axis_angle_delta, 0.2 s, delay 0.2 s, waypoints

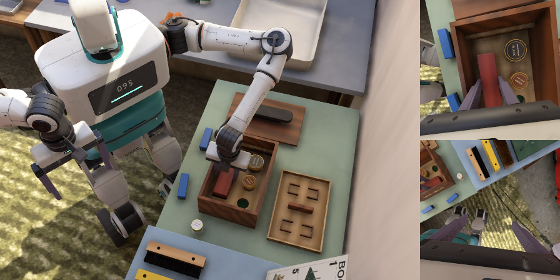R 300 -222 338, 0 0 -100, 0 -100 0, 128. L 379 181 48, -12 9 -99, 83 55 -5, 47. Base. Camera 890 -256 1190, -47 34 -81, 60 80 -2

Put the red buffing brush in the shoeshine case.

right position: 0.0 -0.1 0.0
left position: 0.0 0.0 -0.1; rotation: -0.99 -0.09 0.09 0.7; gripper: 5.2
base: 0.0 0.0 0.0
